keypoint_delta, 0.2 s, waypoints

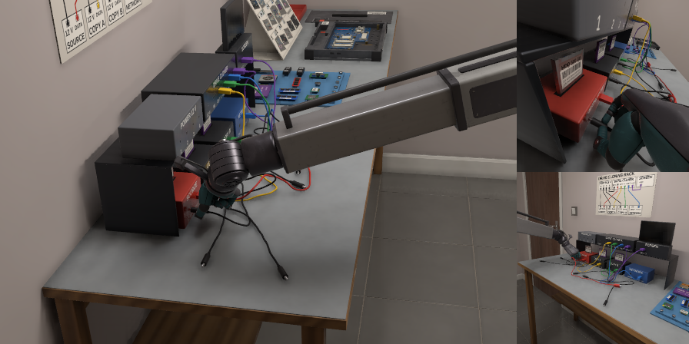R -157 754 1279, -43 90 5, 21 5 98, 0, tips 17 38 104, 19 57 104, 7 32 69, -8 29 63, -17 31 56. Base. Camera 777, -2 46 89, 100 4 0

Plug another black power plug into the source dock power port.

R499500501493497501493497501t503517486i503486491m500500501r500500499l501500501 B500500500
